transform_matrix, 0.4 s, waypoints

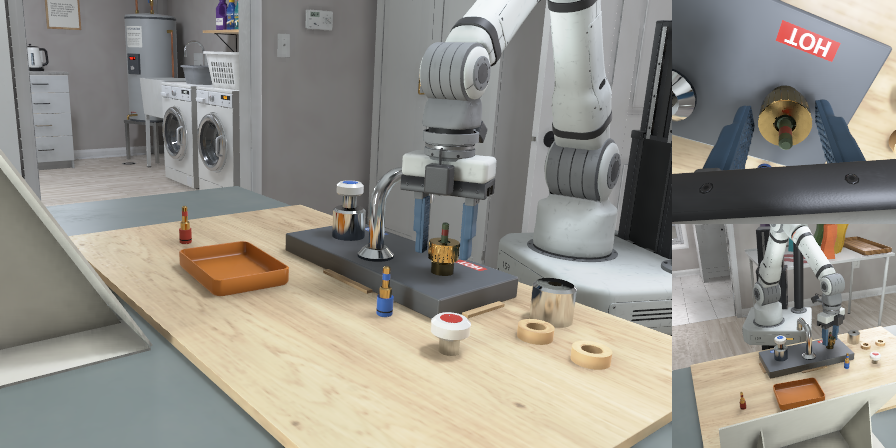R 450 299 878, -1 0 -100, -76 65 1, 49. Camera 765 1055 1117, -21 -94 -26, -98 21 3
matrix: -0.646 -0.763 -0.009 0.450 -0.763 0.646 -0.001 0.299 0.006 0.006 -1.000 0.878; gripper: 0.049

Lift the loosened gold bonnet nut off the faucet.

matrix: -0.647 -0.763 -0.010 0.449 -0.763 0.647 0.000 0.299 0.007 0.007 -1.000 0.878; gripper: 0.000
